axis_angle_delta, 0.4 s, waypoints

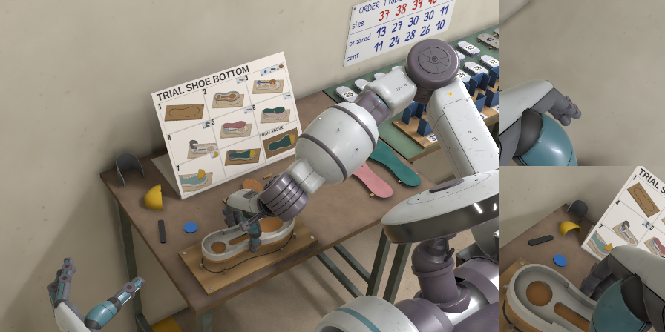R 610 122 77, 2 -1 -100, 100 0 2, 64, tips 22 15 153, 30 98 155, 6 100 155. L 523 506 260, 67 -74 -1, -74 -67 -1, 119, tips 21 13 152, 30 -130 154, 6 -130 154. Base. Camera -260 717 1249, 61 -42 -67, -55 -84 3

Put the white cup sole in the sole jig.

right position: 0.3 -0.2 -1.3; rotation: -0.99 -0.16 0.01 1.7; gripper: 4.9; thumb: 0.1 2.6 -0.3; index: 0.0 -1.7 -0.2; middle: 0.0 -0.9 -0.1
left position: 0.0 0.0 0.0
base: 0.0 0.0 0.0
